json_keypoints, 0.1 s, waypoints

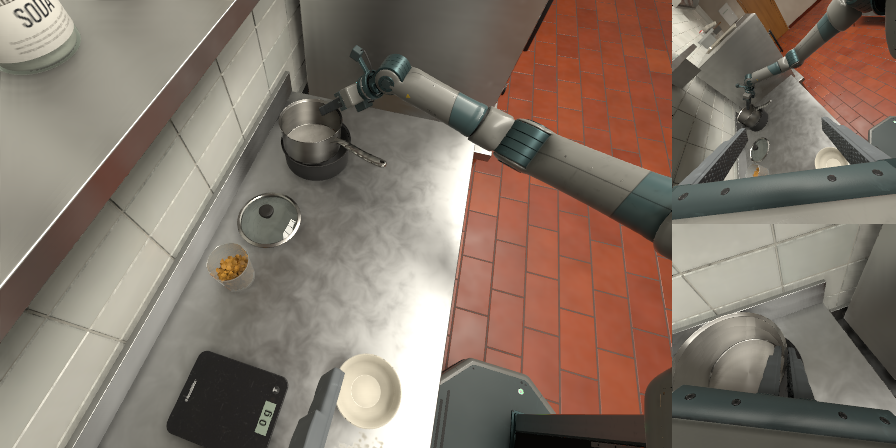R 834 -660 129, 71 -13 -69, -40 -88 -24, 10. L 522 76 479, 0 -85 -53, -87 26 -43, 128. Camera 567 73 833, 15 -46 -87, -95 -30 -1
{"right": {"points": [749.3, -644.5, 212.3, 840.3, -646.6, 132.7, 828.2, -673.2, 125.3]}, "left": {"points": [521.7, 177.7, 542.7, 457.9, 95.1, 447.9, 586.1, 56.3, 511.0]}}

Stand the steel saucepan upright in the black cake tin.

{"right": {"points": [748.8, -643.8, 166.6, 837.6, -649.4, 85.4, 829.6, -667.0, 80.3]}, "left": {"points": [521.9, 178.4, 542.4, 458.1, 95.7, 447.7, 586.3, 57.0, 510.9]}}
